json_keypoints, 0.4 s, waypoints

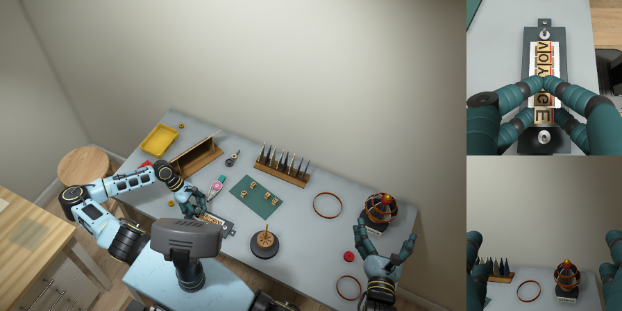R 369 -389 459, 98 19 -9, 18 -98 -7, 112, tips 19 -66 131, 19 66 131, -19 66 131, -19 -66 131. L 376 205 70, 0 -62 -79, -100 0 -1, 0, tips 19 5 131, 19 -8 131, -19 -16 131, -19 16 131. Base. Camera -180 -255 1366, 52 29 -80, 47 -88 -1
{"right": {"points": [251.6, -411.2, 469.2, 357.0, -324.2, 463.2, 380.9, -453.4, 454.0], "thumb": [18.6, -65.9, 131.2], "index": [18.6, 65.7, 131.2], "middle": [-18.6, 65.7, 131.2], "ring": [-18.6, -65.7, 131.2]}, "left": {"points": [375.8, 278.8, 164.8, 366.3, 205.0, 70.1, 386.3, 205.0, 70.2], "thumb": [18.6, 5.0, 130.8], "index": [18.6, -7.8, 130.6], "middle": [-18.6, -16.1, 130.9], "ring": [-18.6, 16.3, 130.8]}, "base": [0.0, 0.0, 0.000]}

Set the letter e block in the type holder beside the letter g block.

{"right": {"points": [251.9, -411.2, 469.1, 357.4, -324.2, 463.1, 381.2, -453.4, 453.8]}, "left": {"points": [375.1, 278.9, 158.5, 366.1, 205.0, 63.8, 386.1, 205.2, 63.9], "thumb": [18.6, 2.7, 129.8], "index": [18.6, -3.8, 128.8], "middle": [-18.6, -9.8, 129.3], "ring": [-18.6, 10.0, 129.2]}, "base": [0.2, 0.2, 0.000]}
